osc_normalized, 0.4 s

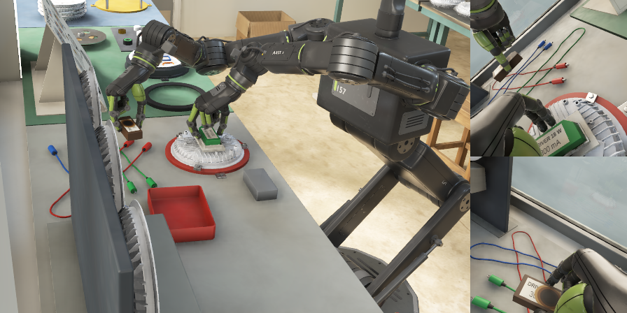R 665 -157 912, 3 33 -94, 100 -8 1, 18, tips 15 24 125, 14 70 126, 7 45 63, -10 43 56, -22 41 51. L 459 -130 864, -1 -1 -100, -96 27 1, 42, tips 15 -18 125, 24 -75 126, 6 -75 125, -10 -42 57, -22 -41 51. Base. Camera 1220 1029 1556, -52 -71 -48, -83 55 8

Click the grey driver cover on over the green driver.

[0.000, 0.000, 0.000, 0.000, 0.000, 0.000, 0.93, -0.007, 0.004, -0.001, 0.003, -0.008, -0.006, 0.000, 0.000, 0.000, 0.000, 0.000, 0.000, 0.000, 0.000, 0.000, 0.000, 0.000, 0.054, 0.000, 0.000, 0.000, -0.32, -0.001, 0.059, 0.000, 0.000, -0.063, 0.000, 0.000, -0.063, 0.000, 0.001, -0.004, 0.036, 0.001, -0.001, 0.027, 0.000, 0.000, 0.000]
